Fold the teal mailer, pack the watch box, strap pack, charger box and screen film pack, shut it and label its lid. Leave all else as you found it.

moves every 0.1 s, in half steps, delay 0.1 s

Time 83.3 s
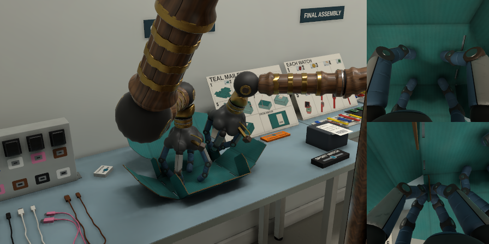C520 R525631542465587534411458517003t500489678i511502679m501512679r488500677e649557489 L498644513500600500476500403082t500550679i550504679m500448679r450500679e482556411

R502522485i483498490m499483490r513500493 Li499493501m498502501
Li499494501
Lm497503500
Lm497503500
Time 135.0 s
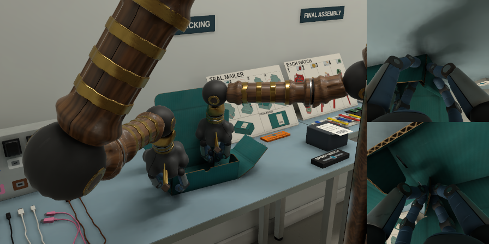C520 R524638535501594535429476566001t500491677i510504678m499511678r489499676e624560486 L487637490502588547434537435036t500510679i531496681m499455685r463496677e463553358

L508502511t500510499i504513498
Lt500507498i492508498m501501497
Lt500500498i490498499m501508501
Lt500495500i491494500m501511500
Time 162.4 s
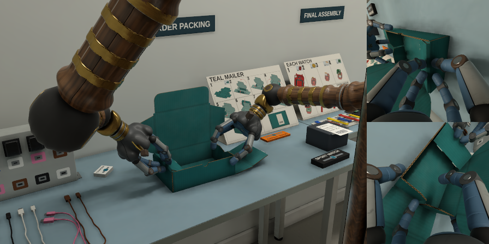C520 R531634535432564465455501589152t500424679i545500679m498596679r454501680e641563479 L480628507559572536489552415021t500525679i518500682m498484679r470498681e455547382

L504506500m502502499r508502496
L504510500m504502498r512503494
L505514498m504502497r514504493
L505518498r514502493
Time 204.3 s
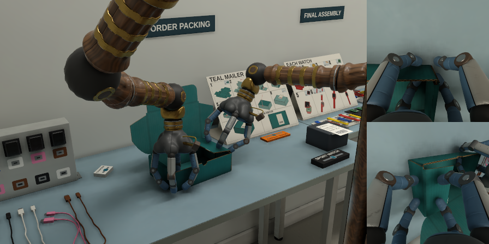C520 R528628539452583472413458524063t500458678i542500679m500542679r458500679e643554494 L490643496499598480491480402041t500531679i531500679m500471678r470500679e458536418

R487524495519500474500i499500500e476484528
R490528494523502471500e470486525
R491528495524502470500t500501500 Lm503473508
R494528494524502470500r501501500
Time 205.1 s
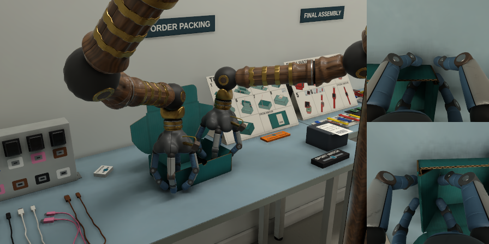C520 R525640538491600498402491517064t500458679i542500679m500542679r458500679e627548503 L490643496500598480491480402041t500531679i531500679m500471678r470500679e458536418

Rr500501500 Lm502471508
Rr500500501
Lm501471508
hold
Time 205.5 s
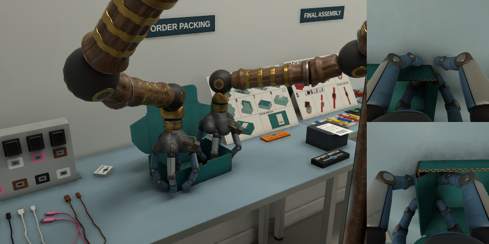C520 R525641539493600501402493517064t500458679i542500679m500542679r458501679e626548503 L490643496500598480491480402042t500531679i531500679m500470678r470500679e458536418

Lm501470508
R500502500
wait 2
Ri500499501 Lm501470508
hold
R502498501499500502500 Lm501469508
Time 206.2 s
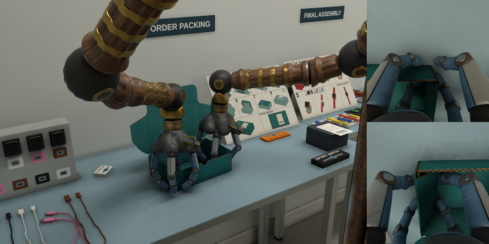C520 R525641539493600501402493517064t500458679i542500679m500542679r458500679e626548503 L490643496500598480491480402042t500531679i531500679m500470678r470500679e458536418

R503494502491498511500 L504518497
R506486506485498524500 L504524497
R509478509482498529500i499499499 L502524497
R510472510481498526500e538504494 Lm501466509e510500515
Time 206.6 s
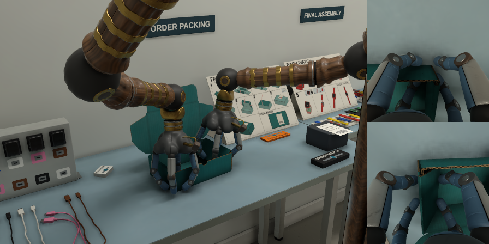C520 R525639539482598493403483517065t500458679i545501681m501543679r458500679e630549502 L490644496500598481491481402040t500531679i531500679m500472677r470500679e458536418

R512468511482498524500i496498498e531500497 Lm501465510
R508470511482498524500i497499499e525502496 Lm501464510
R508472511485498524500i497499499e519502495 Lm501463510
R508472511486500522500
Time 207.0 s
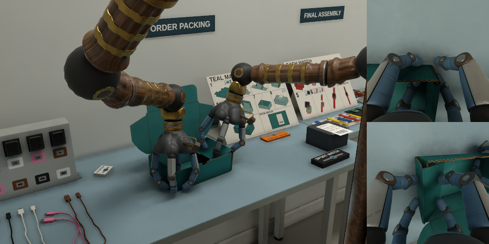C520 R527632541465591480407468519064t500458679i543500679m500542679r458500679e638551500 L490644496500598481491481402040t500531679i531500679m500472676r470500679e458535418

R507470508487500520500i497499499 L501516494
R507474508488498518500r500500499 L502512492m501462511
R504484505491498511500
Rr501501499
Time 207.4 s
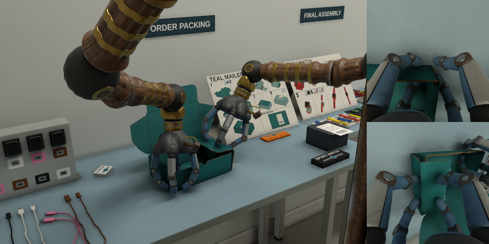C520 R528626543452583471412457522064t500458679i540499678m500542679r458500679e641551498 L490643496500598481491481402041t500531679i531500679m500471678r470500679e458535418

R498498499r501501500 L502516497
Ri501500500
Lm502464509
hold
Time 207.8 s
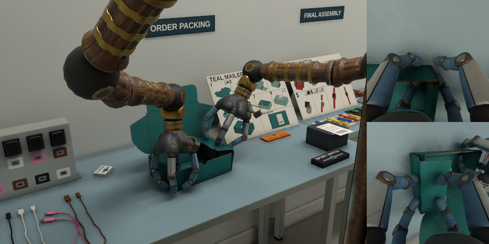C520 R528626543452583471412457522064t500458679i541499678m500542679r458500679e641551498 L490643496500598481491481402041t500531679i531500679m500470678r470500679e458535418

R499500497i501501501
R497500496
Lm502463509
Ri501500500
hold
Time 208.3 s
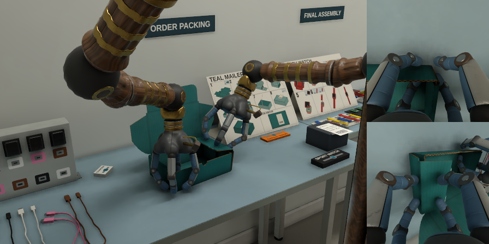C520 R528626543452583471412457522064t500458679i541500679m500542679r458500679e641551498 L490643496500598481491481402041t500531679i531500679m500470678r470500679e458535418

hold
Rt500513501i492500501m500492501r500501500
Rr508500501
Rt500511502i492500501m500492501
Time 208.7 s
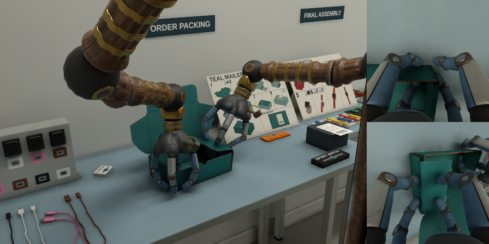C520 R528626543452583471412457522056t500463680i539500680m500539680r458500679e641551498 L490643496500598481491481402041t500531679i531500679m500470678r470500679e458535418

Rt500512501i492500501m500492501
Rt500513500i492500500m500492500
Rt500517497i492499500m500492500
Rt500519492i492499500m500492500
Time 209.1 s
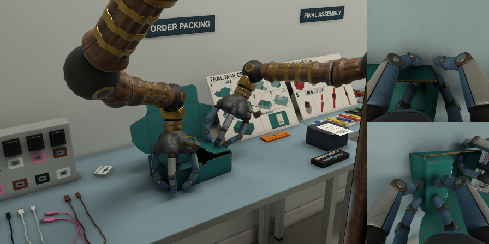C520 R528626543452583471412457522032t500477682i529501681m500528681r466500680e641551498 L490643496500598481491481402041t500531679i531500679m500470678r470500679e458535418

Rt500517488i492498500m500492500
Rt500504494i492497500m500492500 Lm503462509
Rt500492497i492496499m500492499
Rt500490498i492496499m500492499
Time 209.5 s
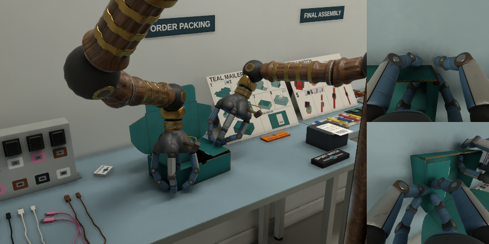C520 R528626543452583471412457522014t500487675i524500682m500521681r466500680e641551498 L490643496500598481491481402041t500531679i531500679m499470678r470500679e458535418

Rt500485501i492498499m500490498
Rt500489504i492501499
Rt500497505i492503499 Lm503463509
Rt500504504i491505498
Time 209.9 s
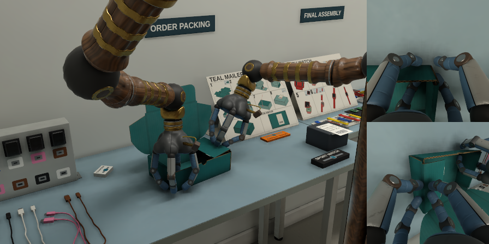C520 R528626543452583471412457522020t500471678i516499682m500510679r466500680e641551498 L490643496500598481491481402042t500531679i531500679m500470678r470500679e458535418

Rt500510502i490505496
Rt500511501
Rt500514498m500497498
R500502500497500505500t500513496i493502497m500497498
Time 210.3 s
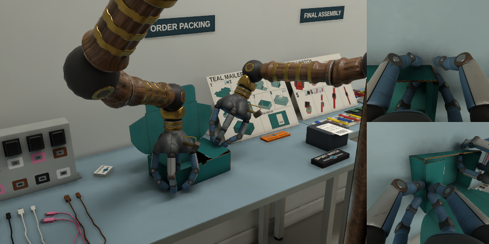C520 R528626543452583471412457522015t500478682i512503681m500513680r466500680e641551498 L490643496499598481491481402042t500531679i531500679m500470678r470500679e458535418

R501504503490500513500t500511492m500495497
R500504504488498518500t500501495m500492495
R497504505487498520500t500490498m500488494 Lm504463509
R500504504486498522500t500489498m501492496
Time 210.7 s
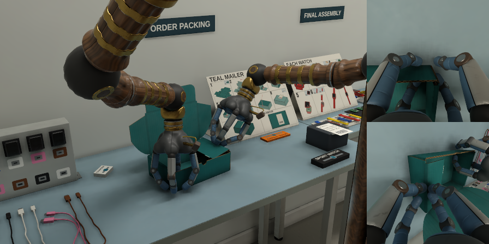C520 R528626544445576464416450524010t500483677i511503681m499512680r466500680e641552498 L490643496499598481492481402042t500531679i531500679m500470678r470500679e458535418

R503506504486498522500t500487499m501497499
R503506504490498515500t500499501m502499500
R500502500494500506500t500504502m502499500
Rt500507502
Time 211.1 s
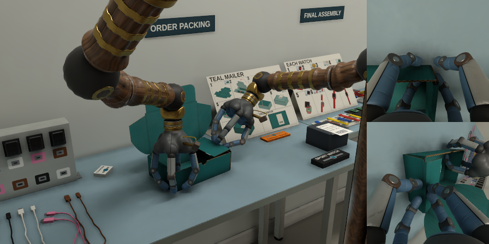C520 R528626545437564457423443527020t500471678i511501681m499511679r466500680e638551499 L490643496499598481492481402042t500531679i531500679m500470678r470500679e458535418

Rt500509500m501498499
Rt500512499
Rt500513498
Rt500511497
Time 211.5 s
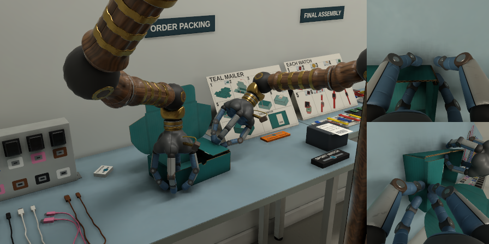C520 R528626545437564457423443528014t500479680i511503681m499513681r466500680e638551498 L490643496499598481492481402042t500531679i531500679m500470678r470500679e458535418

R495504497501500498500t500507496
R491510495503500495500t500501495 Lm504462509
R490514492508502490500t500491498m502494497
R489516491511502483500t500489498m501492495
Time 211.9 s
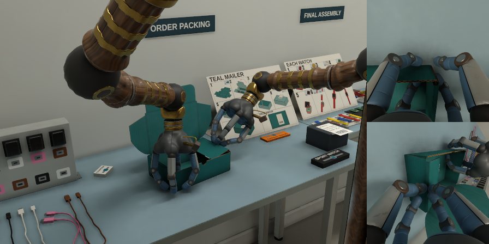C520 R528627545438567458422444527009t500484676i511503681m500513681r466500680e637551499 L490643496499598481492481402042t500531679i531500679m500470678r470500679e458535418

R490520490513502480500t500484501m501489494e501496507
R491522491513502480500t500496503
R494522494512500482500t500503504m499486493 Lm504463509
R494518494511500483500t500510503m498486494
